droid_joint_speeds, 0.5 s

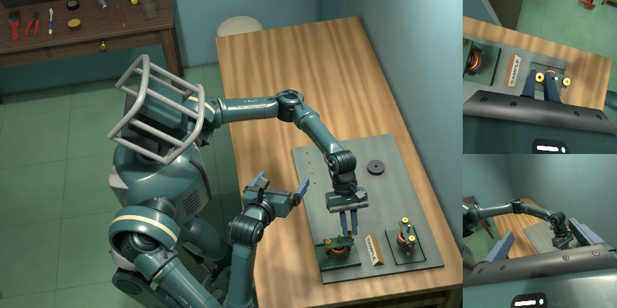R joints 60 28 -14 123 -86 78 -11, 385 -50 432, 22 94 -25, 96 -17 21, 110. L joints 78 29 -77 86 -93 65 -16, 554 29 132, 19 -50 -85, -93 -37 0, 16. Torso joints 358. Base. Camera 596 -992 1635, -22 63 -75, 97 23 -10

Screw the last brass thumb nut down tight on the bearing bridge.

[0.00, 0.00, 0.00, 0.00, 0.00, 0.00, 0.00, 0.00, -0.01, -0.02, -0.01, -0.01, -0.02, -0.01, 0.01, 0.91, 0.000, 0.000, 0.000, 0.000]
